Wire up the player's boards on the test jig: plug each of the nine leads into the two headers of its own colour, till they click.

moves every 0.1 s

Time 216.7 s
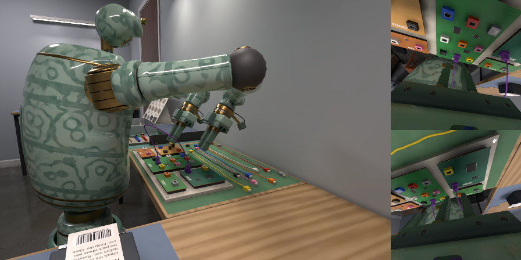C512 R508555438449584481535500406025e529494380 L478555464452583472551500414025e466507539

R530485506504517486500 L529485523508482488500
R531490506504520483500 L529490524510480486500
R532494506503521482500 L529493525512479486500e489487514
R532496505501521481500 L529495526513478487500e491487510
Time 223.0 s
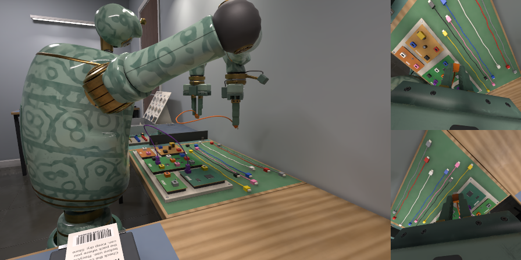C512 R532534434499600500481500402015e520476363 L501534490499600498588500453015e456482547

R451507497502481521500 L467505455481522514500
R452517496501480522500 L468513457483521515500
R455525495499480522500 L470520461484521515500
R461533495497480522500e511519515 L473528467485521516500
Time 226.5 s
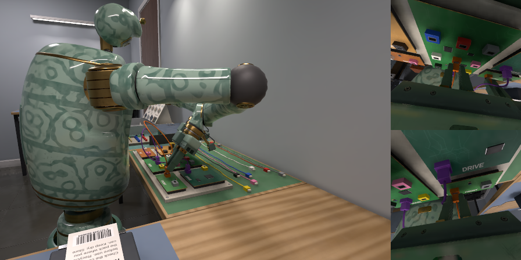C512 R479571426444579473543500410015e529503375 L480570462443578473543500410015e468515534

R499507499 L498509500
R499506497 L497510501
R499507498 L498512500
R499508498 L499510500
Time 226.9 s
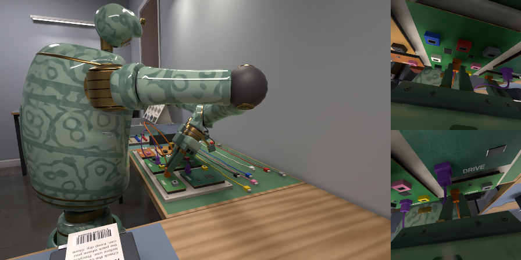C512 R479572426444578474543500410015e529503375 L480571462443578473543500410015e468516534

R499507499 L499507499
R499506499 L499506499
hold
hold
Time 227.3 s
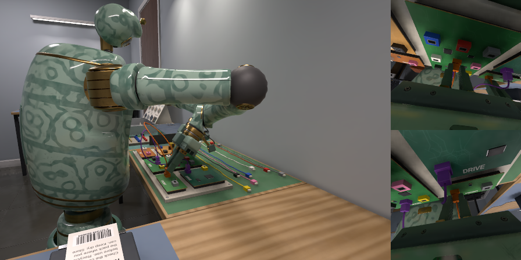C512 R479572426444578473543500410015e529504375 L480571462443578473543500410015e468516533

R499506499501500499510 L499506499501500499510
hold
hold
hold
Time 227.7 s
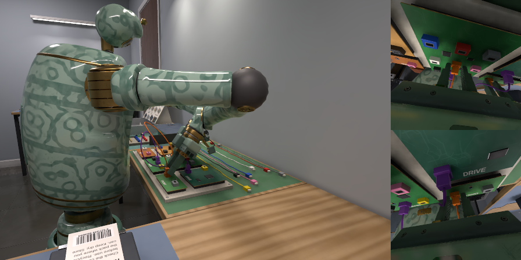C512 R479573425444579474543500410025e529504375 L480573462443578474542501409025e468517533

R501496501 L500496501500500499500
R503492502 L503492502
R507484503 L507484503
R512474504 L511475506
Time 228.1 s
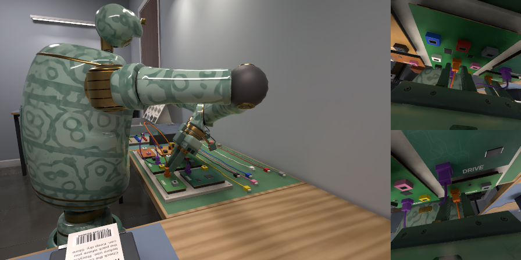C512 R480570426445579474543500410025e529502375 L481569463444578474542500409025e468514534

R518468505500501499500e498476497 L513469509500499499500
R522466505501503497500 L515466512501496497500
R524470505502508494500 L515469515503492494500
R525477504503513490500 L515476516506487491500
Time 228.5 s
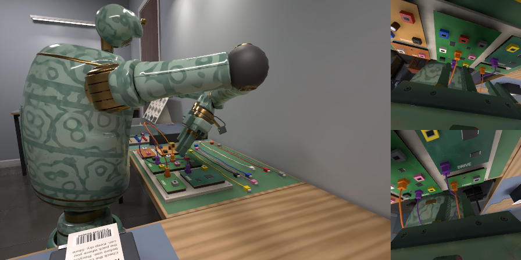C512 R488557428446581477539500408025e528492371 L486557467448580472546500411025e467505537

R526485503503516486500 L515484517508483488500
R527491502503519484500 L514491519510480486500e486491520
R528494502503520483500 L513495520512479486500
R529496501502521482500 L513498520513479486500
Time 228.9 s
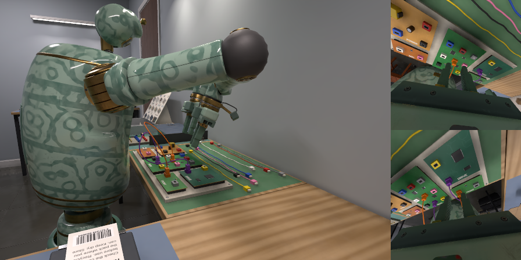C512 R501551430463593496511500401025e524488361 L493551476473593474571501429025e461500545

R530499500500521481500 L513501521514480487500
R531501499498521481500 L511504522514480489500
R531503498497521482500 L510506522515479491500
R530506496495521482500 L508508522516479492500
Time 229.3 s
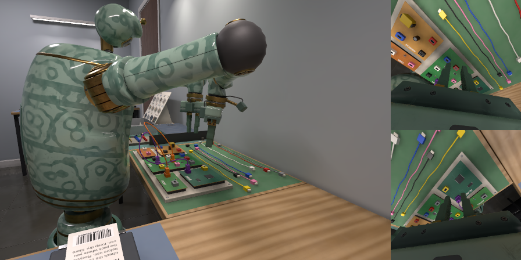C512 R513551430486599502483500401025e522486357 L498552484493599488587500451025e458495548

R530508494494522482500 L507510521517480493500
R528510494493522482500 L505512521517480494500
R526512493491521483500e506493520 L504513519518479495500
R523514492490520484500e507493525 L502515518518479497500
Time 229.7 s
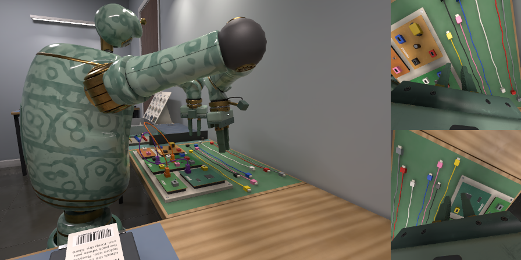C512 R527556428514599491449500414025e523483363 L501558494502599516599501483025e460492545

R520516491489520485500e509495529 L501515517518480498500
R518518490488521486500 L499516516518480499500
R516519490487521487500 L498516514518480501500
R512521489486521488500 L497517512518480502500
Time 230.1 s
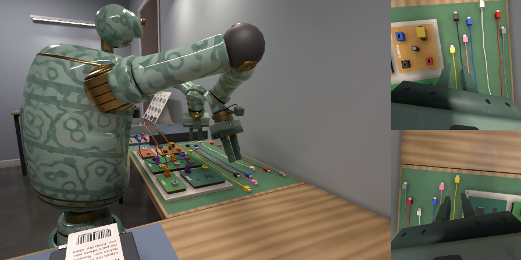C512 R534562424527592471428500431025e526483376 L501564501496592539599501510025e466492536

R509521490486519490500 L496518511516482503500
R506521491488516492500 L495518510514484503500
R504517493491512495500 L496515507511487503500
R502512494494508497500 L497511504507491502500
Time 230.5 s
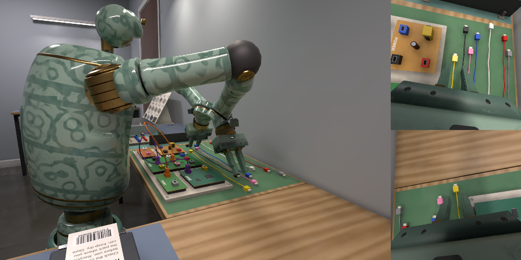C512 R538572420528580447412500452025e529489390 L499572505479581555593500535025e472496526

R501507497497504498500 L498506502504495501500
L498502501
hold
hold
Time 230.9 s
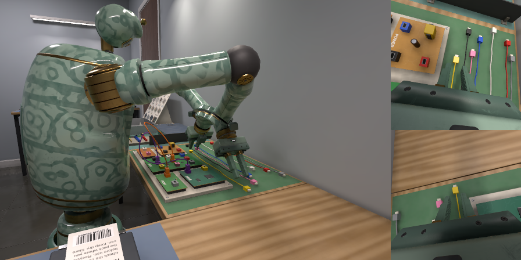C512 R539574419527577443410500457025e529490392 L498574506474577558591500542025e473498524

hold
R502504493493501497500 L496505507507499503500
R505509486487502494500 L493510514513498506500
R506512486486502494500 L493513515514498507500
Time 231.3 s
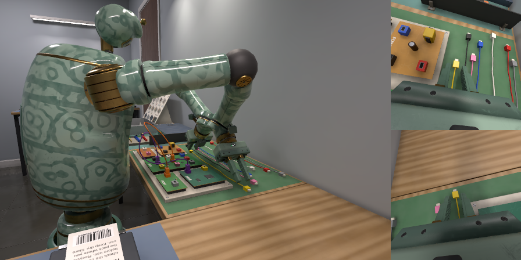C512 R540577416530568433409500459025e529492396 L496577510468568566590500543025e474499521

R505512488489501495500 L494512512511499505500
R502510492494500497500 L495510507506500502500
R500508495 L497508504
R500505498 L499505502
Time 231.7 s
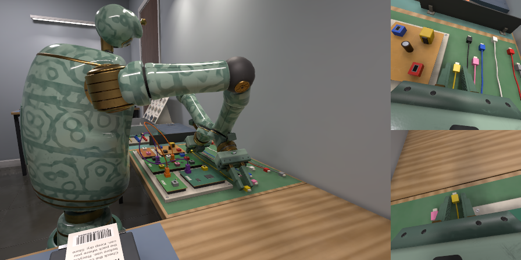C512 R542581413532562428409500459025e528495401 L495581512466562571590500544025e476503517

hold
hold
R500503499500500500475 L500502501500500500475
hold
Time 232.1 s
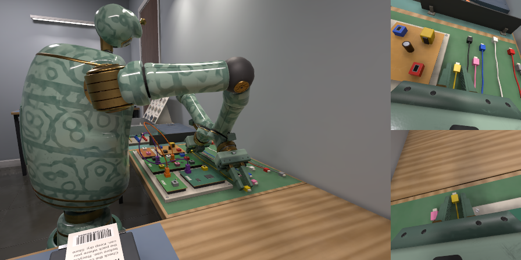C512 R541581413532561428409500459015e528496402 L494581512465561571590501544015e476503517

hold
hold
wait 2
R502498501503497502500 L502497501498503499500
R502491502506493503500 L503491500495506498500
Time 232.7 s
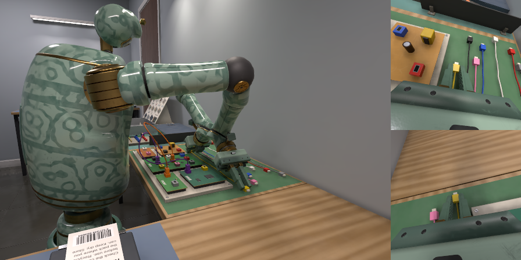C512 R541581413532561428409500459015e528495401 L494581512465562571590501544015e476503517

R500479505510489505500 L503479496492509497500
R497469507514485508500 L501469493489512496500
R496466509516482511500 L501465490486514496500
R496466510516480512500 L501465488484515496500
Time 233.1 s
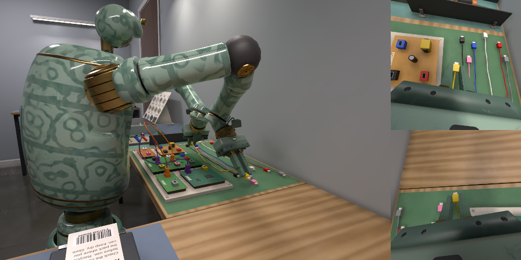C512 R541571415537576446418500442015e527484385 L496571511480572566596500529015e471491526

R495466511515479514500 L500465486483516497500
R492465512514479515500 L498466483483517498500
R490466513513479516500 L496466478482518500500
R488467514512479517500 L495467475482519501500
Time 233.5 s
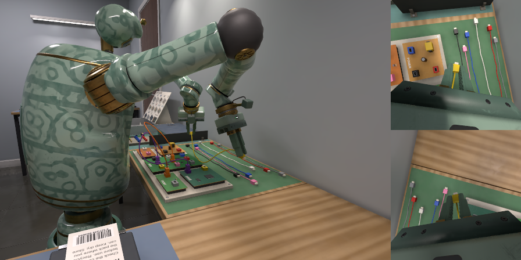C512 R538555421530593479443499418015e522478365 L496555502499589545600500501015e463482538

R486468515511479519500 L492469470481519503500
R484469516509479519500 L489470465480520504500
R481473517508480518500e495494494 L486474460479521506500
R480477517506481518500 L484479457479521507500
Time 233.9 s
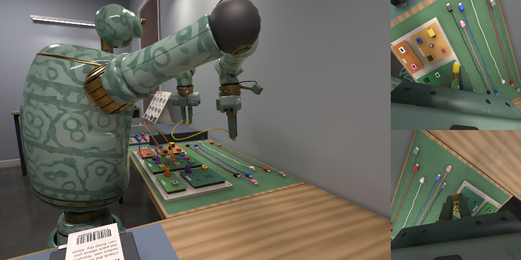C512 R531542428506600498471500404015e519476358 L492542488505599516596500471015e458481544

R479484517504483517500 L482486454480521509500
R479491517502485516500 L480492453481521511500
R479499517502485515500 L479499452482521512500
R479505516501484515500 L477505452482521514500
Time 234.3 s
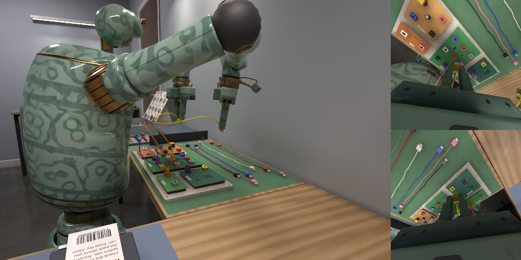C512 R523537434485599501492500400015e521476363 L485537471494600492584500446015e462487541

R479513514500483516500 L477513454483521515500
R480519513499483518500 L478520458485521516500
R482526510497482519500 L480527465487520517500
R485531506496481518500 L483532472488519516500
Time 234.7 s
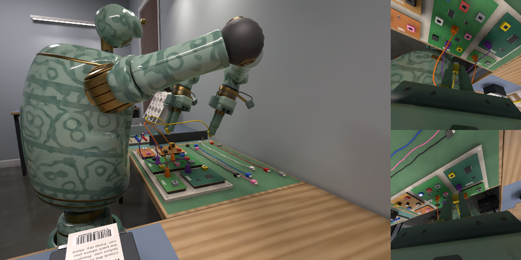C512 R514545440459591491522500402015e526481375 L476545451464590474560501420015e470502532

R489537504496483516500 L487538481491515514500
R493541502496486513500 L490542488494512511500
R496540500497490509500 L494540493496508506500
R497534499499495504500 L497534497498504503500
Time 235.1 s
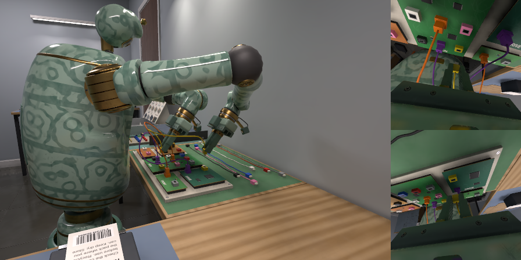C512 R510562441445579475542500409015e529492388 L472562444445579473544500410015e472515525

R498522499500498501500 L498522499
R499510500 L499511499
R500503500
hold
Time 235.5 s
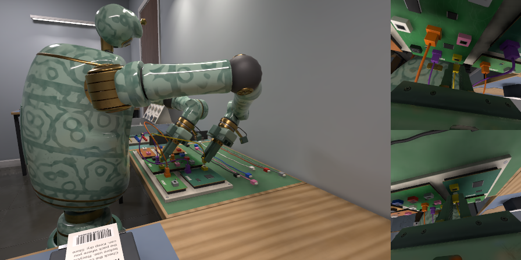C512 R510568441444579474543501410015e530496390 L471568444444579473543500410015e472519524

hold
hold
R500501500 L500502501
R500503500 L500504501
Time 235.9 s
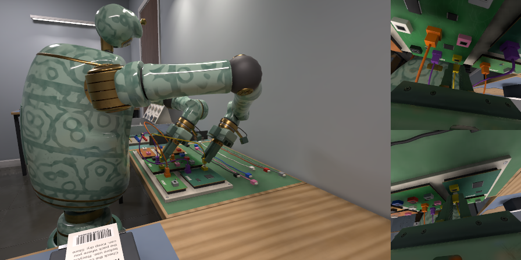C512 R510569441444579474543501410015e530496390 L471569444444579473543500410015e472519524

R500504500499500499500 L500504501500501500500
R500504500 L499504500
R500506500 L499506500
R500508500 L500508500
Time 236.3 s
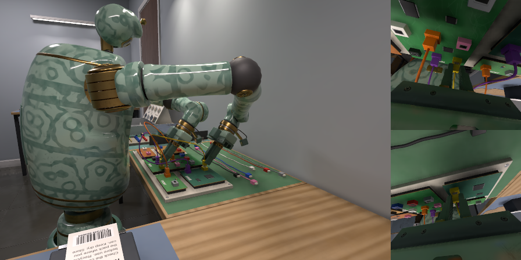C512 R510570441445579473543500410015e530497391 L471570444444578473542500409015e472520524

R500507501 L501508500
R500508501 L501508500
R499508499 L499508501
R499508497 L498508501
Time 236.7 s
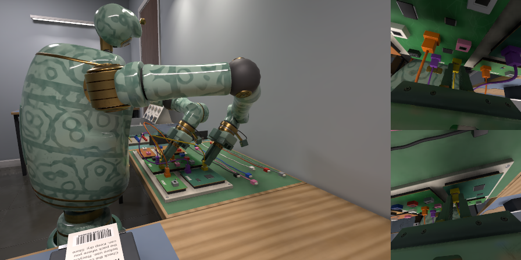C512 R510571441444579473543500410015e530498392 L471571444444578473542499409015e472520524

R499510498 L499510501
R499511499 L500510501
R499507499 L500507500
R499505500 L500506500
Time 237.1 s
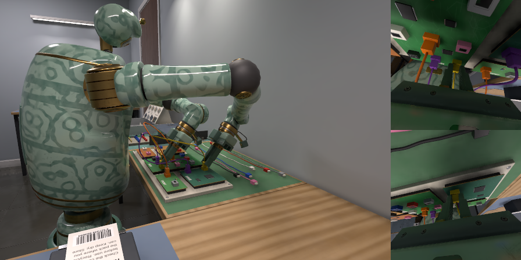C512 R510572441444579473543500410015e530499391 L471572444443578473543499409015e471521524

hold
hold
R499505500501500500510 L500505500501500499510
hold
hold
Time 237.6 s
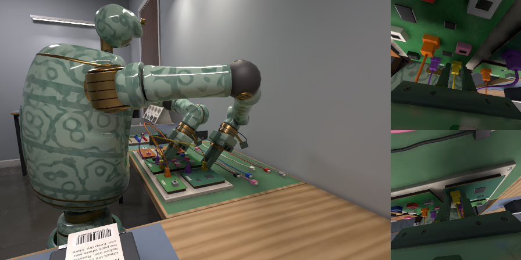C512 R510573441444578473543500410025e530499391 L471573444444578473543500409025e472521524

R499500500500500499500
R500496500 L500497500
R503492501 L503493501
R507485503 L507484504
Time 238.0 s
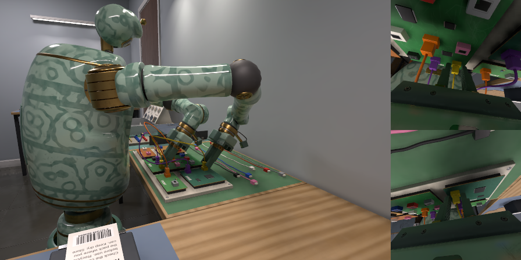C512 R510572441445579473543500410025e530498391 L472572444444579474542500409025e472520524

R511475504 L512474508
R514468505500502499500 L515468513500498499500
R516465504501504497500 L518466518501496497500e497479514
R517468504502507494500 L519471522503492494500
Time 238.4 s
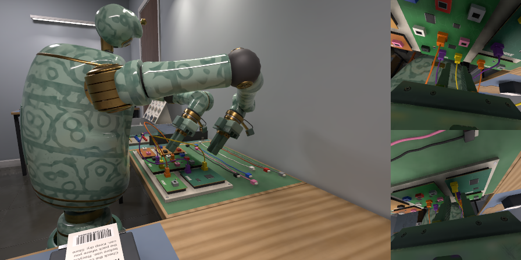C512 R517559443446580476541500409025e529491391 L478559450447580473545500411025e471512528

R517475503503512490500 L520478525506487490500
R518483501504516487500 L520485527509483488500
R518489500504518485500 L521490529510480487500
R518494499503520483500e495489476 L521493531512479486500
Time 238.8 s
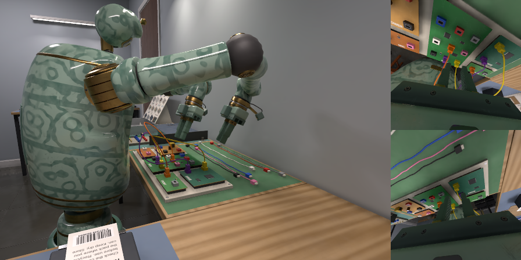C512 R523552444455589489523500403025e528485382 L486553460464589472562501421025e466504538

R519498499502520483500 L520495533513479487500
R519501497500520483500 L519497533514479488486
R520505495499520482500 L519500534515479489500
R519508494498520482500 L518502535516479490500
